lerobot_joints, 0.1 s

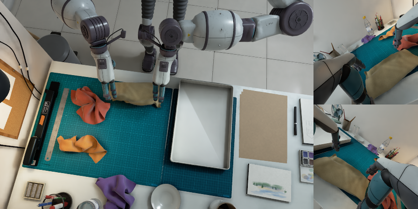R joints 27 42 -35 123 20 -72 40, 557 -162 82, 0 3 -100, 99 17 0, 119, tips 21 -14 152, 30 124 155, 6 130 155. L joints 60 40 -79 123 14 -85 83, 540 42 85, 0 -3 -100, -100 -5 0, 119, tips 21 13 152, 30 -127 154, 6 -130 155. Torso joints 528. Base. Camera 924 78 1038, -29 -3 -96, -14 99 1
{"right_j1.pos": 26.7, "right_j2.pos": 42.0, "right_j3.pos": -34.9, "right_j4.pos": 123.2, "right_j5.pos": 20.1, "right_j6.pos": -72.0, "right_j7.pos": 39.6, "right_grip.pos": 100, "right_thumb_x.pos": 21.4, "right_thumb_y.pos": -13.9, "right_thumb_z.pos": 151.6, "right_index_x.pos": 29.6, "right_index_y.pos": 124.2, "right_index_z.pos": 155.2, "right_middle_x.pos": 5.6, "right_middle_y.pos": 130.3, "right_middle_z.pos": 154.7, "left_j1.pos": 59.6, "left_j2.pos": 40.1, "left_j3.pos": -79.0, "left_j4.pos": 123.1, "left_j5.pos": 13.9, "left_j6.pos": -85.1, "left_j7.pos": 83.1, "left_grip.pos": 100, "left_thumb_x.pos": 21.1, "left_thumb_y.pos": 13.2, "left_thumb_z.pos": 151.9, "left_index_x.pos": 29.7, "left_index_y.pos": -126.9, "left_index_z.pos": 154.5, "left_middle_x.pos": 6.1, "left_middle_y.pos": -129.6, "left_middle_z.pos": 154.8, "t1.pos": 528.4, "forward.pos": 0.0, "left.pos": 0.0, "turn_left.pos": 0.0}

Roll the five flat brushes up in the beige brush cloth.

{"right_j1.pos": 26.6, "right_j2.pos": 41.9, "right_j3.pos": -35.0, "right_j4.pos": 122.8, "right_j5.pos": 19.9, "right_j6.pos": -71.6, "right_j7.pos": 39.5, "right_grip.pos": 100, "right_thumb_x.pos": 21.4, "right_thumb_y.pos": -9.9, "right_thumb_z.pos": 153.6, "right_index_x.pos": 29.6, "right_index_y.pos": 126.2, "right_index_z.pos": 155.2, "right_middle_x.pos": 5.6, "right_middle_y.pos": 128.3, "right_middle_z.pos": 154.7, "left_j1.pos": 59.4, "left_j2.pos": 40.1, "left_j3.pos": -79.1, "left_j4.pos": 122.9, "left_j5.pos": 13.6, "left_j6.pos": -84.8, "left_j7.pos": 83.1, "left_grip.pos": 100, "left_thumb_x.pos": 21.1, "left_thumb_y.pos": 11.1, "left_thumb_z.pos": 152.9, "left_index_x.pos": 30.7, "left_index_y.pos": -126.9, "left_index_z.pos": 154.5, "left_middle_x.pos": 6.1, "left_middle_y.pos": -126.6, "left_middle_z.pos": 154.8, "t1.pos": 528.4, "forward.pos": 0.1, "left.pos": 0.2, "turn_left.pos": 0.0}
